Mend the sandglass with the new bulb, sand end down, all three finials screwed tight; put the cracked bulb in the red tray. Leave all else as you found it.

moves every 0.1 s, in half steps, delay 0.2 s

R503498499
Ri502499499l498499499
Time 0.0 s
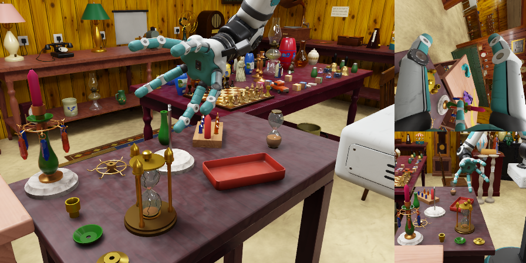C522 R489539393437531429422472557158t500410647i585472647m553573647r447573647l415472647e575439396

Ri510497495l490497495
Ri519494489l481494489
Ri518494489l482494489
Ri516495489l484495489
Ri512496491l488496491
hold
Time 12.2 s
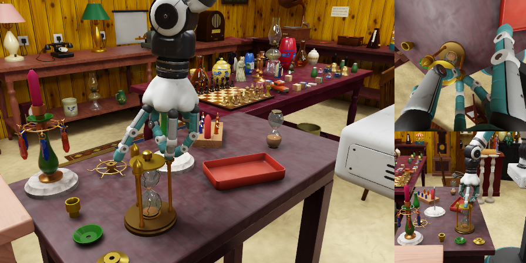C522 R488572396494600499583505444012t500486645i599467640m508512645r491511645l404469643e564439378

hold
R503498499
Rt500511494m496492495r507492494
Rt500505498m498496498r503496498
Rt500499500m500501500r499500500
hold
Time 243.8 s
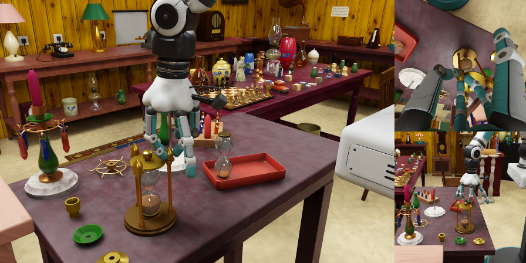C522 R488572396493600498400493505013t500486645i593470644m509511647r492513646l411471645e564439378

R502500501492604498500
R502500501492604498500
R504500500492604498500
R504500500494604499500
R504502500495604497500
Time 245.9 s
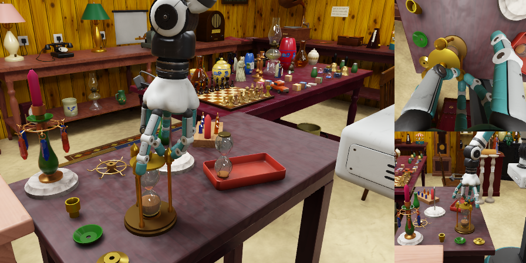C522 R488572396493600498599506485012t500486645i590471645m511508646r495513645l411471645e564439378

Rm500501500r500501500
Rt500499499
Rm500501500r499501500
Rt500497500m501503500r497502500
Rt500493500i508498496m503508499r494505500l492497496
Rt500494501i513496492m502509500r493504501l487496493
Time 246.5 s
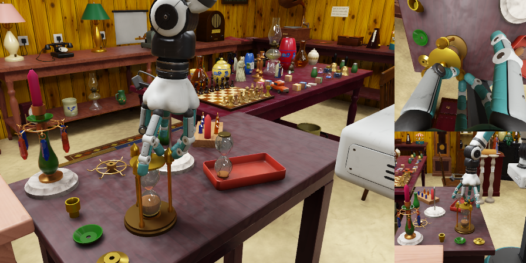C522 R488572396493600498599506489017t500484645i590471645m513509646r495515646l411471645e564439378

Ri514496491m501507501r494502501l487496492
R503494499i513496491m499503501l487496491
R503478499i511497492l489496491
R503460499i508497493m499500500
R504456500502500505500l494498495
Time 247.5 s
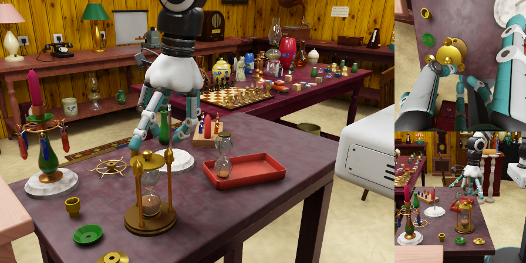C522 R489558396483598503598517490030t500477646i611464631m514518646r487519646l387463629e580431373

R558466485508500530500i502499498
R562476485509500528500
R552482487507500523500
R537486491503500517500i504499496
R518492495
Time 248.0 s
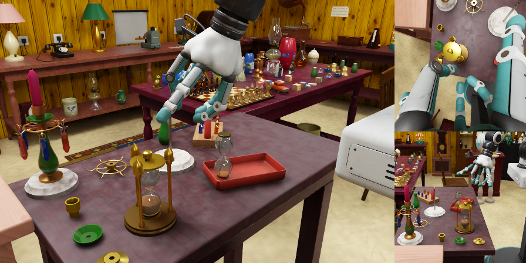C522 R502548393456589511589545492030t500477646i610464632m514518646r487519646l387463629e607426366

R506498501
R501500503500500500500
hold
hold
hold
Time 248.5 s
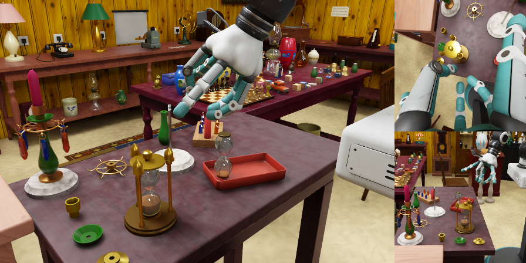C522 R505547392451587512586550493030t500477646i610464632m514518646r487519646l387463629e611426365

hold
hold
hold
hold
hold
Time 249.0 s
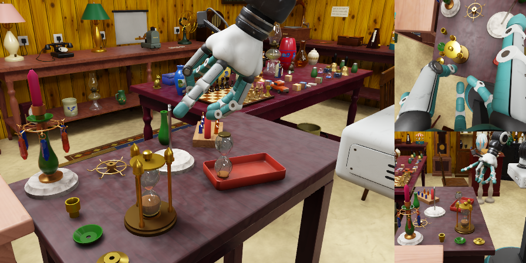C522 R505547392451587512587550493030t500477646i610464632m514518646r487519646l387463629e611426365

hold
hold
hold
hold
hold
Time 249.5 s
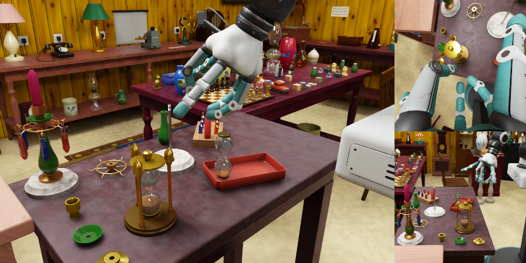C522 R505547392451587512587550493030t500477646i610464632m514518646r487519646l387463629e611426365

done
